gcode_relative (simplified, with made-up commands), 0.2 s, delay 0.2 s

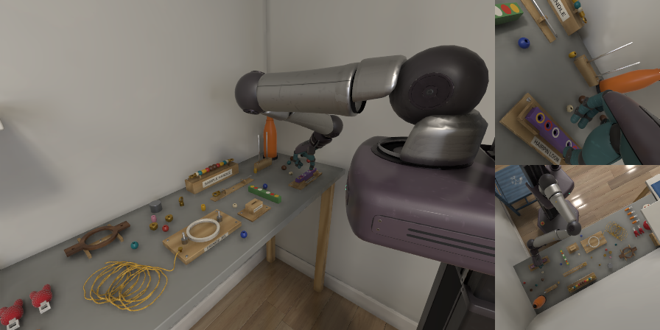R 364 -442 71, -6 -34 -94, 98 -21 1, 35, tips 15 22 125, 23 72 125, 6 72 125, -10 40 66, -22 40 58. Base. Camera 132 458 468, 46 -80 -39, -88 -48 -5

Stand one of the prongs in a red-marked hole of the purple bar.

G91 G1 X0.5 Y1.4 Z11.4
